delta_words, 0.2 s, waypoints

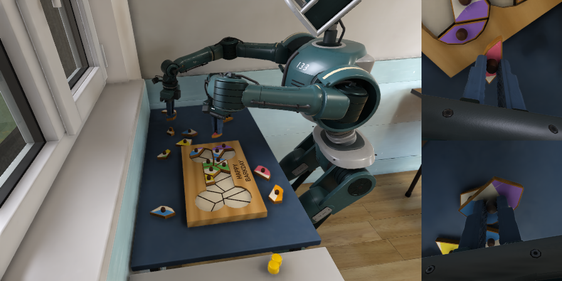R -208 565 1117, -11 99 3, 31 0 95, 14. L 8 565 940, 0 100 0, -75 -1 66, 14. Base. Camera 656, -2 55 84, 100 4 0

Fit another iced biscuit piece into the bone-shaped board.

R right 47 up 3 near 50 cw 7 close 3 L left 2 up 2 near 65 ccw 1 close 3 B500500500
